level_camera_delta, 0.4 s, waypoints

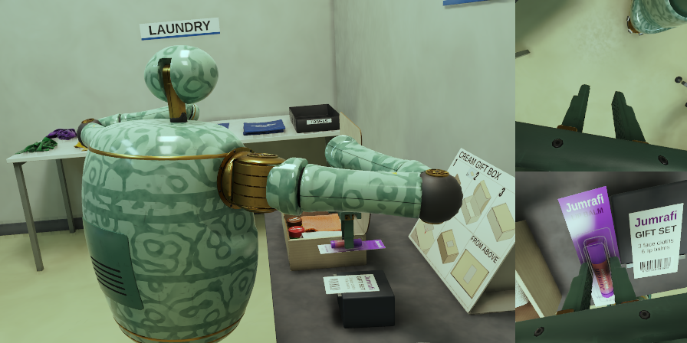R 173 498 1095, 0 100 -1, 1 -1 -100, 23. L -243 440 1532, 0 100 -1, -70 0 -71, 30. Base. Camera 638, -2 27 96, 100 8 0

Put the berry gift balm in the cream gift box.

R432501619501500500498 L500500500500500500500 B500500500
